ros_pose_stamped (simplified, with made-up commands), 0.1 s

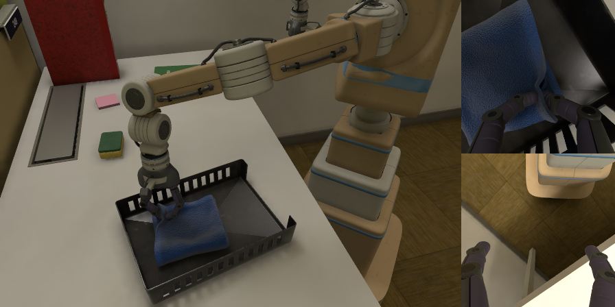R 335 -154 119, 0 0 -100, 0 100 0, 126, tips 0 -74 146, 0 74 147. L 329 640 31, -11 11 -99, 91 41 -5, 0, tips 0 10 143, 0 -7 143. Camera -76 1031 672, 39 -67 -64, -86 -50 0
right_pose: {position: {x: 0.3352, y: -0.1536, z: 0.1188}, orientation: {x: 0.000, y: -1.000, z: 0.001, w: 0.001}}
right_gripper: {position: 0.1261}
right_thumb: {thumb_x: 0.0000, thumb_y: -0.0744, thumb_z: 0.1461}
right_index: {index_x: 0.0000, index_y: 0.0737, index_z: 0.1467}
left_pose: {position: {x: 0.3290, y: 0.6403, z: 0.0308}, orientation: {x: -0.544, y: -0.835, z: -0.018, w: 0.077}}
left_gripper: {position: 0.0003}
left_thumb: {thumb_x: 0.0000, thumb_y: 0.0104, thumb_z: 0.1435}
left_index: {index_x: 0.0000, index_y: -0.0065, index_z: 0.1428}

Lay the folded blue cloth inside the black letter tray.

right_pose: {position: {x: 0.3353, y: -0.1537, z: 0.1188}, orientation: {x: 0.000, y: -1.000, z: 0.001, w: 0.001}}
right_index: {index_x: 0.0000, index_y: 0.0736, index_z: 0.1468}
left_pose: {position: {x: 0.3262, y: 0.6434, z: 0.0474}, orientation: {x: -0.544, y: -0.835, z: -0.018, w: 0.077}}
left_gripper: {position: 0.0000}
left_thumb: {thumb_x: 0.0000, thumb_y: -0.0095, thumb_z: 0.1329}
left_index: {index_x: 0.0000, index_y: 0.0206, index_z: 0.1257}
